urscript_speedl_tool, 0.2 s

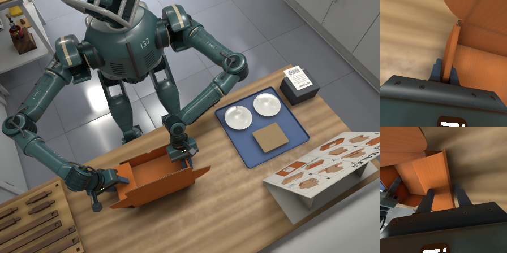R -290 1041 297, 37 92 16, -84 40 -36, 50. L -40 1098 383, 19 87 -44, -92 0 -40, 14. Base. Camera 1121, -3 89 46, 100 3 0

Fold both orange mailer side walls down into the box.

speedl(in_tool([0.005, -0.090, 0.059, -0.31, 0.17, -0.03]), a=5) # right
rq_move(138) # right
speedl(in_tool([0.000, 0.000, 0.000, 0.00, 0.00, 0.00]), a=5) # left
rq_move(224) # left
set_base([0.000, 0.000, 0.00])
